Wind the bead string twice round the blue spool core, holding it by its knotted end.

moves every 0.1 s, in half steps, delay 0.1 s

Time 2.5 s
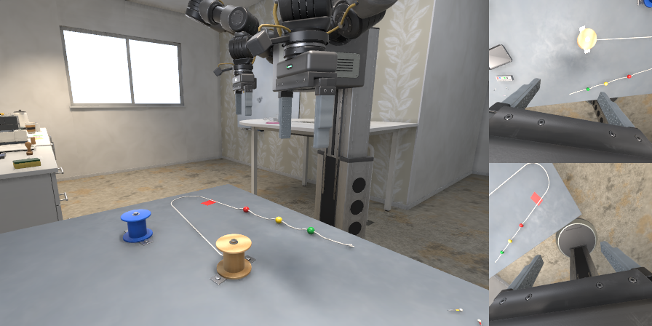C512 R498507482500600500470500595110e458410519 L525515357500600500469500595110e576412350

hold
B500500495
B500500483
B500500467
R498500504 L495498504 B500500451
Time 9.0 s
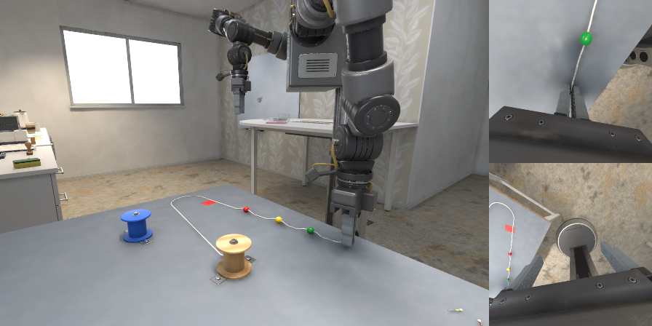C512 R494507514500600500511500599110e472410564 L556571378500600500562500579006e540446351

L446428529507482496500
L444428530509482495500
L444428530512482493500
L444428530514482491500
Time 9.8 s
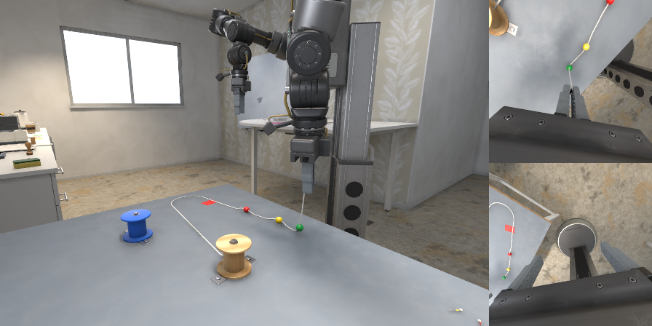C512 R494508514500600500511500599110e472410564 L534543390508599514541484590006e540417354

L446428529513482487500
L446428529513482487500
L446428532511482485500
L444430533510482487500
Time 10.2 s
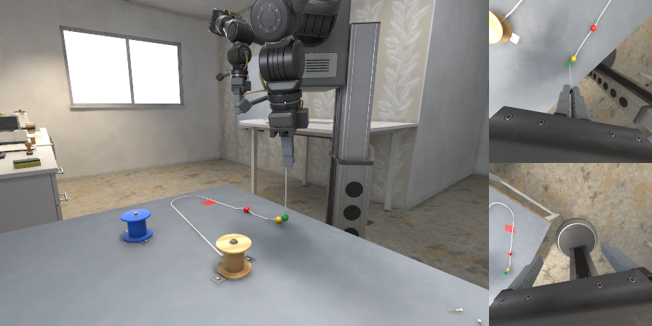C512 R494508514500600500511500599110e472410564 L524529396514596523527474593006e539409356

L443430531508482488500
L440432528505480491500
L428446520502478493500
L418468510498474494500
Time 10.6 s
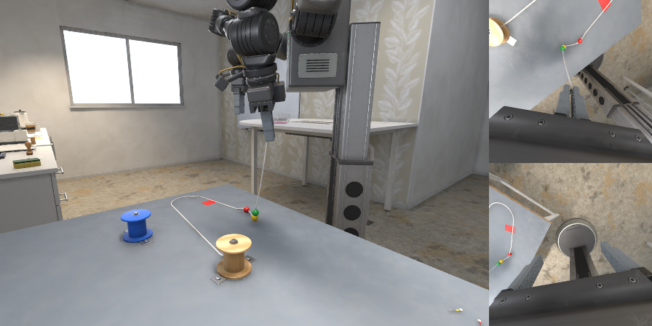C512 R494508514500600500511500599110e472410564 L513515401518594528513469594006e538406357

L409510490493472498500
L407548468488472502500
L408574454484474508500
L408584448479476512500
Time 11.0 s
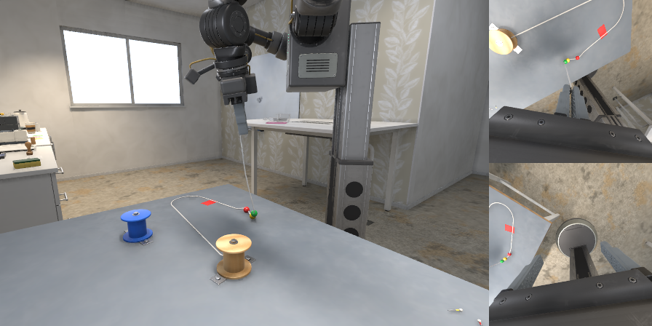C512 R494508515500600500511500599110e472410564 L496518398514595526496474596006e531420354

L418580451477476516500
L428576453477478516500e513690494
L429574455476478517500e502668509
L419580455474478519500e481624518
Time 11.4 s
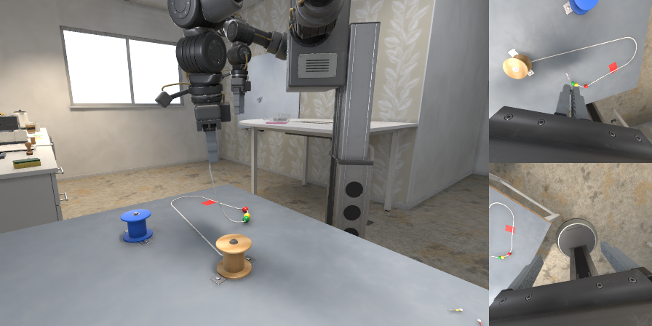C512 R494508514500600500511500599110e472410565 L481533389502599515482486597006e531451353

L413584450475476520500e468578521
L410586450477476522500e468560521
L410584450480476519500e466562525
L413584450483476517500
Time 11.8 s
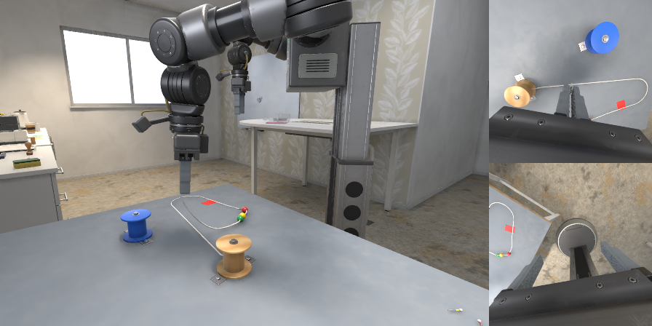C512 R494508514500600500511500599110e472410564 L465549379489599500468497595006e525465357

L422578453489478515500
L435566458490480510500
L453544471494486508500
L476522486
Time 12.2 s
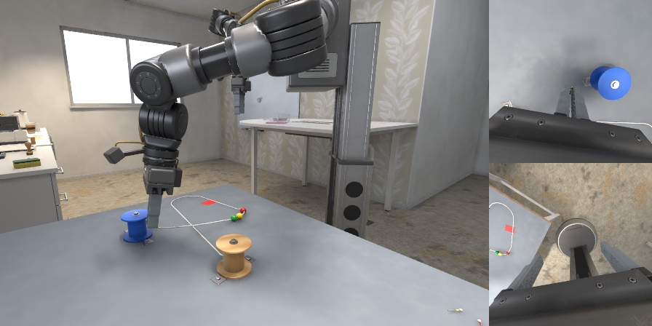C512 R494508514500600500511500599110e472410564 L451563371483598491454500589006e519476363

hold
hold
hold
hold
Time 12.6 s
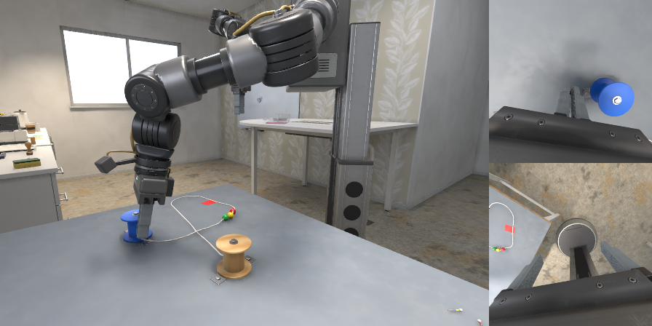C512 R494508514500600500511500599110e472410564 L449564370481598490453500588006e519477364

hold
hold
hold
hold
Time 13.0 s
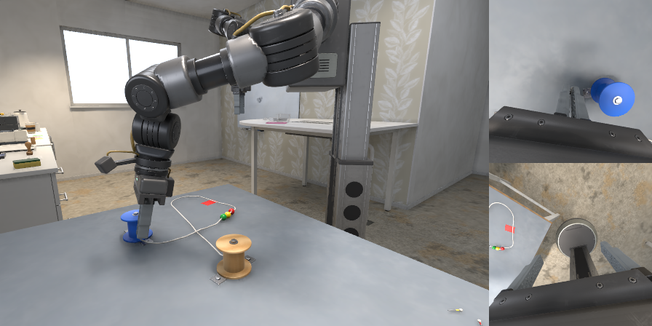C512 R494508514500600500511500599110e472410564 L449564370481598490453500588006e519477364

hold
hold
hold
hold
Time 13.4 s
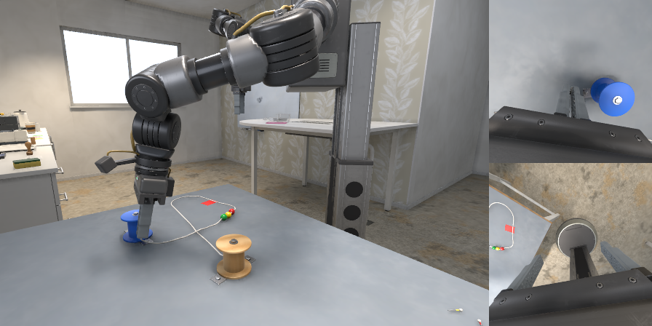C512 R494508514500600500511500599110e472410564 L449564370481598490453500588006e519477364

hold
hold
L494500499
L468500493
